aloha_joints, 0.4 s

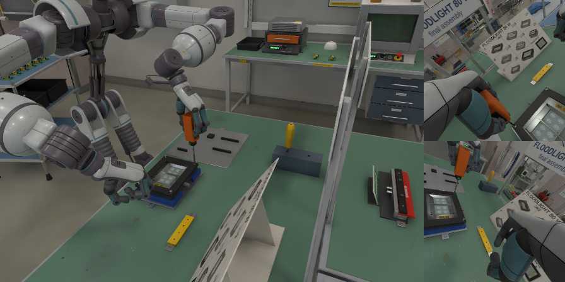R joints 80 77 -76 84 115 -52 -52, 674 -554 967, 1 1 -100, 69 72 1, 5, tips 24 40 134, 26 76 135, 9 54 92. L joints 104 14 -99 106 47 -79 89, 639 -187 1015, 0 1 -100, -98 18 0, 35, tips 27 -28 153, 33 -85 155, 8 -83 154. Torso joints 524. Base. Camera 1210 -995 1550, -44 73 -51, 87 50 -3
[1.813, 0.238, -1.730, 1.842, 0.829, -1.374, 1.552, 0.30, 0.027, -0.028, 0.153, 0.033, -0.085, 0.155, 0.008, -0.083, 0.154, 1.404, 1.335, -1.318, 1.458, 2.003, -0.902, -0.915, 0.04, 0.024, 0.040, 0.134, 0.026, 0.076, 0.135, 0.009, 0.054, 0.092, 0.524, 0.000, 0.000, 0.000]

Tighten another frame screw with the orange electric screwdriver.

[1.831, 0.237, -1.735, 1.845, 0.840, -1.371, 1.557, 0.17, 0.031, -0.067, 0.140, 0.032, -0.063, 0.149, 0.008, -0.066, 0.147, 1.406, 1.337, -1.317, 1.459, 2.002, -0.902, -0.914, 0.04, 0.024, 0.040, 0.134, 0.026, 0.076, 0.135, 0.009, 0.054, 0.092, 0.523, 0.000, 0.000, 0.000]
